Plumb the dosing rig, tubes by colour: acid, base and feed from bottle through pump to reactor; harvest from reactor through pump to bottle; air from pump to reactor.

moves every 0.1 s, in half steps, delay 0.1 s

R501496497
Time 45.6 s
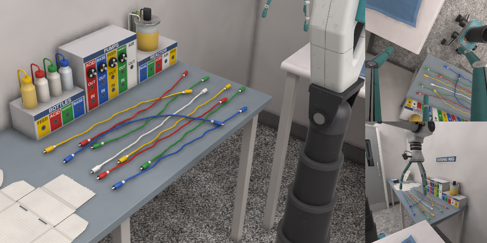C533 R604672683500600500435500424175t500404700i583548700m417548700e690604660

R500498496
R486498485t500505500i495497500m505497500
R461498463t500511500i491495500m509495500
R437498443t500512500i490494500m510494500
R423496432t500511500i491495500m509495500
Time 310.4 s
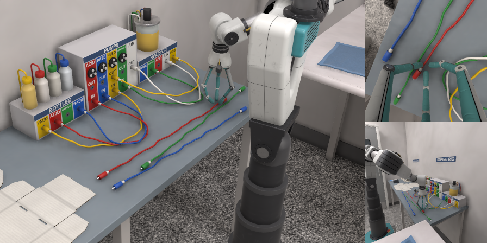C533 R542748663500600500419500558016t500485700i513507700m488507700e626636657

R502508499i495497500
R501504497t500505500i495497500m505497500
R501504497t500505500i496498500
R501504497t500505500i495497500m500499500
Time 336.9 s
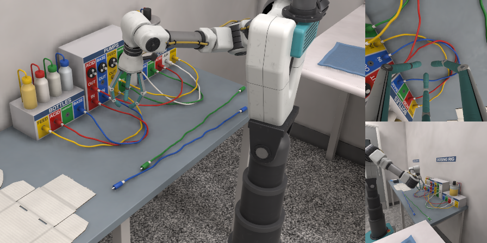C533 R466728618487599510513511402029t500479700i518510699m482510700e558676644

R562520444500452487500
R562520444498452488500
R561518442498450488500
R561518442499450490500
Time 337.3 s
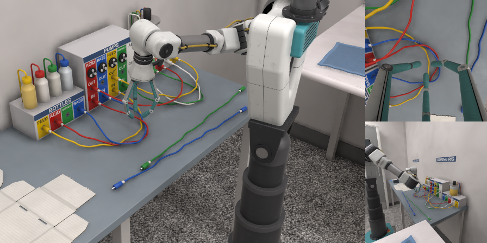C533 R476731608491599506541509409029t500479700i518510699m482510700e562676646

R561518442499450490500
R563520442497450490500
R563520442497450490500
R563520442497450490500
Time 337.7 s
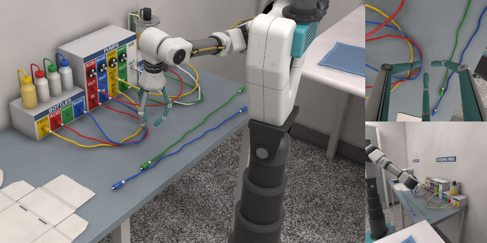C533 R486735600494600503562506422029t500479700i518510699m482510700e565676647

R561520442497450490500
R558518445495452491500
R548516455496460493500
R537510465496470495500
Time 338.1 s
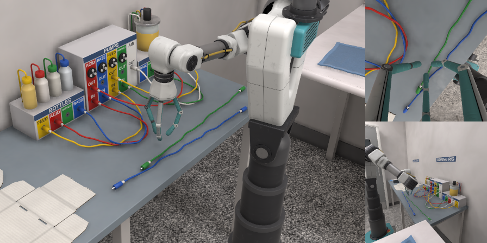C533 R495738591498600500581501442029t500479700i518510699m482510700e567676647

R522506478
hold
R503500495500498500500
R501498497
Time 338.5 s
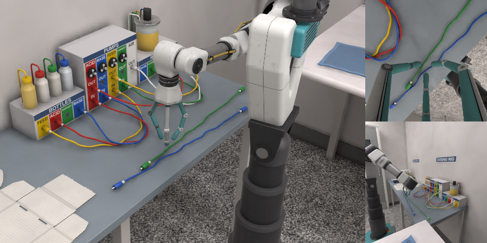C533 R498739589500600499586500448029t500479700i518510699m482510700e568676647

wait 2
R491500484t500496500i503502500m497502500
R479504467e474520477
R462508441
R449510420502498499500
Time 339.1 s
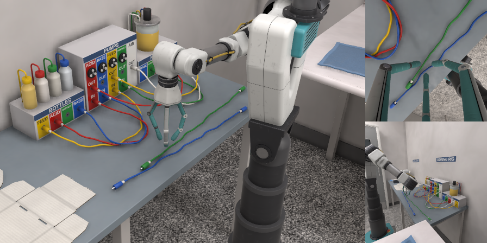C533 R495740585500600499585500448036t500476700i521512699m479512700e564679644

R442514407
R441516410
R455522426
R469526451
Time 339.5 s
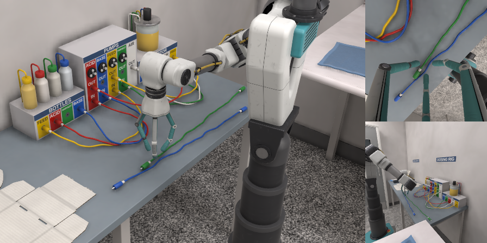C533 R486743571500600500586500449036t500475700i521512699m479512700e550684633

R485526473
R494522489t500503500i498499500m503498500
R501514496t500505500i496498500m505497500
R501508497t500505500
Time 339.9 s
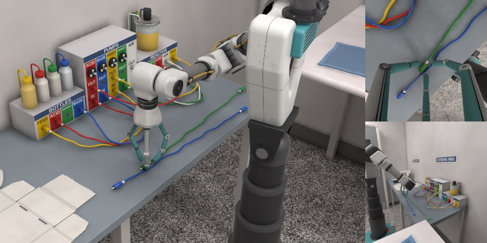C533 R484746568500600500586500449033t500477700i520512699m480511700e549686631

R501504497t500505500i496498500m505497500
Rt500505500i496498500m505497500
Rt500505500i496498500m505497500
Rt500505500i496498500m505497500
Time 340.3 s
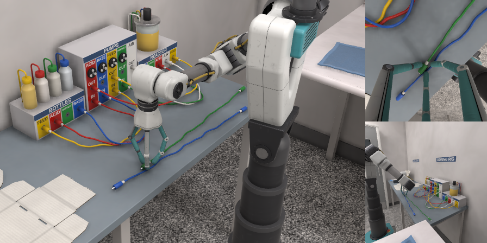C533 R484747568500600500586500449018t500485700i514509699m487507700e549686631

Rt500501500i497498500m505497500
Rt500499500i497498501m505497500
Ri497498500m506496499
Ri496497500m506496499
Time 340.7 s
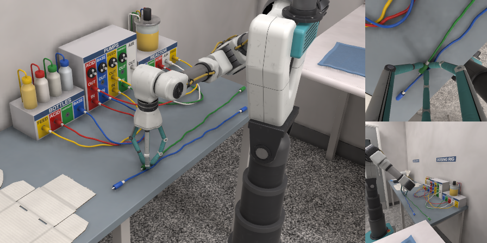C533 R484747568500600500586500449014t500484700i511507700m491506700e549686631

Ri495497500m506496499
Ri500499500m505496499
Rt500506498i496497498m504496498
Rt500510497i492495496m507494496
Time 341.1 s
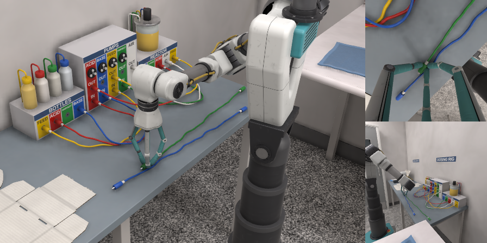C533 R484747568500600500586500449009t500484700i509505700m495505700e549686631

R495500497500502500500
R485498499500506500500m506493497
R474498498500510500500i494494497m505492497
R468498498500512500500
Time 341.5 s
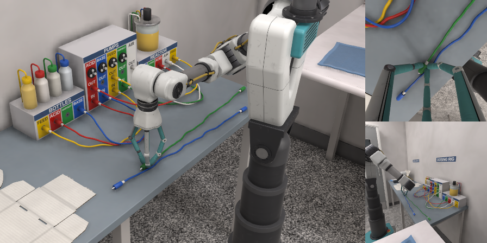C533 R482747568500600500584500447007t500485699i507505699m496505699e548686630

R472498499500510500500t500504499i497497499m503496499
R480498498t500501500i500501500m500501500
Rt500499500i501501500m499501500
R497500499t500498500i502501500m498501500
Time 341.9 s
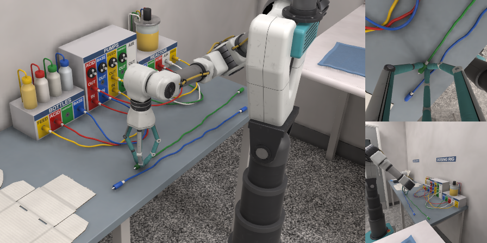C533 R478747568500600500582500443009t500485700i508506699m496506700e546686628

Rt500497500i502500500m497500500
Rt500497500i503501500m497501500
Rt500492500i509504500m488505500
Rt500494500i509505500m488505500
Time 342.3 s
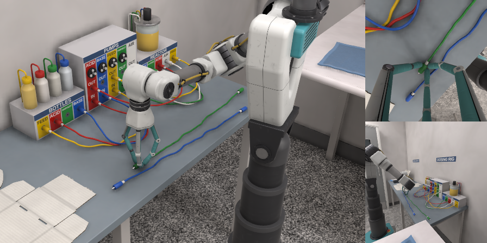C533 R478747568500600500582500443015t500481700i510507699m493507699e546686628

Rt500497500m490504500
Rt500501500m496501500
hold
Rt500501500i501500500
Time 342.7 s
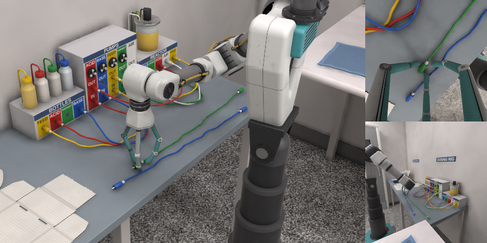C533 R478747568500600500582500443032t500477700i519511699m481511700e546686628

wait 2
R501490497
R501478497
R510464511e501482521
R526458536e514462550
R548462564e543454574
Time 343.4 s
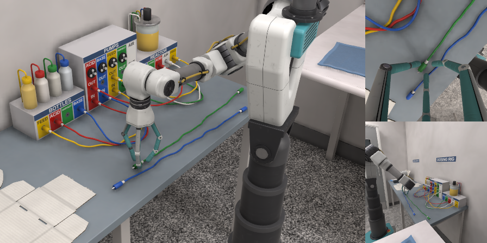C533 R479744569500600500582500443032t500477700i519511699m481511700e546684631

R569472589500498500500e576452585
R575482593
R565488582
R546492557501498497500
